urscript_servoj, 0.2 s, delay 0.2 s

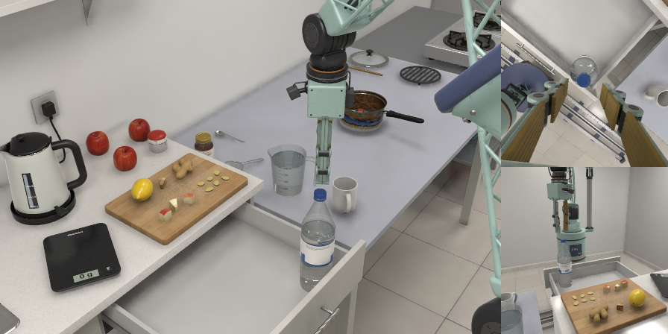R joints 23 17 117 0 46 125, 582 -235 1157, -1 0 -100, 54 -84 0, 60. Torso joints 157. Camera -21 761 1928, 53 -64 -55, -78 -63 -2
servoj([0.4000, 0.2986, 2.0495, -0.0069, 0.7974, 2.1762])
rq_move(168)
set_torso([0.157])

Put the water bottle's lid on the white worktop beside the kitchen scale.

servoj([0.3991, 0.3032, 2.0636, 0.0001, 0.7715, 2.3883])
